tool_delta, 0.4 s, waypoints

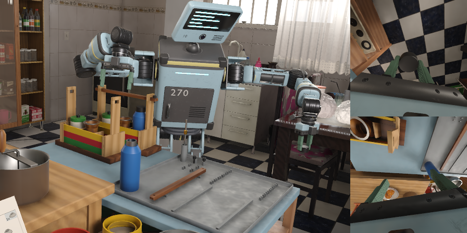R -232 261 1569, -5 97 -23, 97 0 -24, 110. L 664 531 1747, -1 100 0, 88 1 47, 46. Base. Camera 1397, 2 23 97, 100 -7 0

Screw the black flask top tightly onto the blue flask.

R501500500500500500500 L501500500500500500490 B512516559
